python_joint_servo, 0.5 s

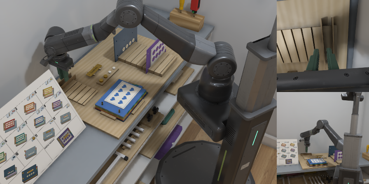R joints -58 65 45 1 70 -61, 474 555 880, -1 0 -100, 87 49 -1, 17. Torso joints 474. Base. Camera -764 841 1961, 63 -35 -69, -49 -87 -1
arm.servo_j([-1.020, 1.141, 0.788, 0.012, 1.221, -1.066])
arm.gripper.move(0.017)
torso.move(0.474)
base.move(0.000, 0.000, 0.000)

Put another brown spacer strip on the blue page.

arm.servo_j([-1.022, 1.145, 0.790, -0.002, 1.212, -1.066])
